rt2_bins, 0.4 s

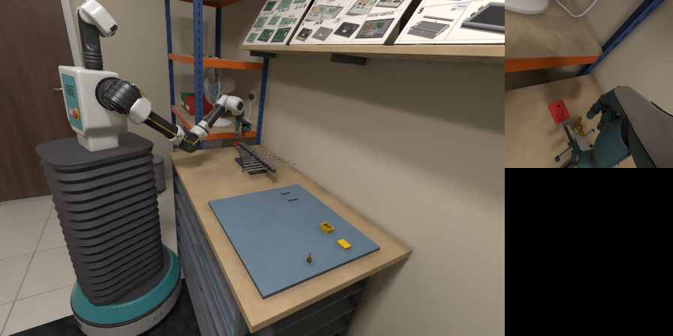R 641 -225 127, 0 0 -100, 98 18 0, 33, tips 15 12 124, 15 77 125, 6 43 74, -10 40 66, -21 39 59. Base. Camera -369 -1085 542, 73 54 -42, 63 -77 9

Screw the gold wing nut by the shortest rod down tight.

0 124 127 128 129 128 186 174 128 132 128 128 127 128 128 128 128 128 129 128 128 127 129 128 128 128
